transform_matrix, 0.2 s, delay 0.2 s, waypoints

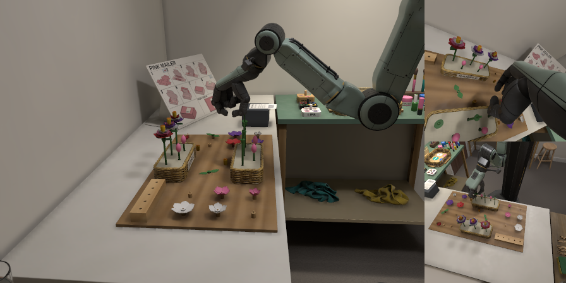R 536 245 947, 0 0 -100, 100 10 0, 5, tips 22 39 129, 24 74 131, 8 52 89, -13 49 79. Base. Camera -197 1060 1261, 67 -66 -34, -72 -70 -4
matrix: -0.095 0.995 0.001 0.536 0.995 0.095 0.000 0.245 0.000 0.001 -1.000 0.947; gripper: 0.005; thumb: 0.022 0.039 0.129; index: 0.024 0.074 0.131; middle: 0.008 0.052 0.089; ring: -0.013 0.049 0.079
base: 0.000 0.000 0.000

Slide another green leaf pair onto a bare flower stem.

matrix: 0.186 0.983 0.006 0.544 0.983 -0.186 0.000 0.294 0.001 0.006 -1.000 0.917; thumb: 0.022 0.038 0.129
